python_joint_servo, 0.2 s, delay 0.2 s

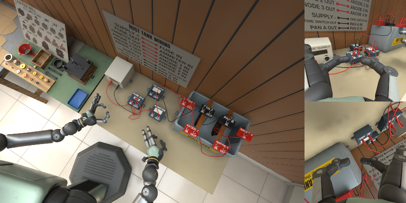R joints -40 14 36 123 -39 -23 -23, 393 -433 893, 80 1 -60, 31 84 43, 22, tips 0 -21 129, 23 100 131, 0 19 130, -23 103 129. L joints 11 27 -71 97 25 5 113, 476 -92 909, 70 -71 -2, -71 -70 -1, 23, tips 0 21 129, 23 -102 129, 0 -19 131, -23 -102 129. Torso joints 820. Base. Camera 313 -423 1969, 26 8 -96, 26 -96 -1
right.servo_j([-0.706, 0.250, 0.631, 2.150, -0.683, -0.396, -0.403])
right.gripper.move(0.022)
right.move_thumb(0.000, -0.021, 0.129)
right.move_index(0.023, 0.100, 0.131)
right.move_middle(0.000, 0.019, 0.130)
right.move_ring(-0.023, 0.103, 0.129)
left.servo_j([0.196, 0.471, -1.245, 1.688, 0.441, 0.083, 1.978])
left.gripper.move(0.023)
left.move_thumb(0.000, 0.021, 0.129)
left.move_index(0.023, -0.102, 0.129)
left.move_middle(0.000, -0.019, 0.131)
left.move_ring(-0.023, -0.102, 0.129)
torso.move(0.820)
base.move(0.000, 0.000, 0.000)

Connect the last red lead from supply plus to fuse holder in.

right.servo_j([-0.706, 0.250, 0.631, 2.149, -0.683, -0.397, -0.403])
right.move_index(0.023, 0.103, 0.129)
left.servo_j([0.098, 0.599, -1.254, 1.819, 0.490, 0.127, 1.942])
left.move_index(0.023, -0.103, 0.130)
